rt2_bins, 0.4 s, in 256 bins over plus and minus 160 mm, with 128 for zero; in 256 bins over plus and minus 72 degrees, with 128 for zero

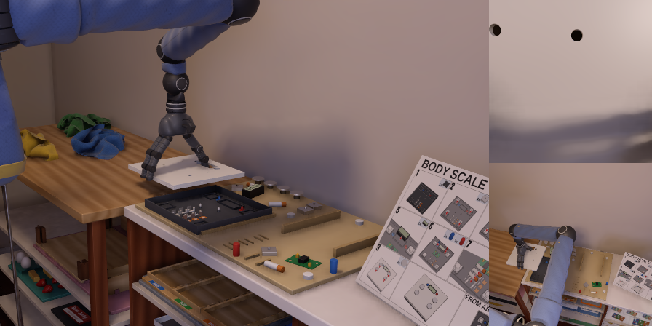R 724 182 71, 0 0 -100, -100 0 0, 152, tips 0 -102 171, 15 100 172, -15 100 172. Base. Camera -240 -1405 588, 59 77 -26, 80 -61 2

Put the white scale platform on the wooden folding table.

0 114 190 125 128 128 128 0 128 128 128 128 128 128 128 128 128 128 128 128
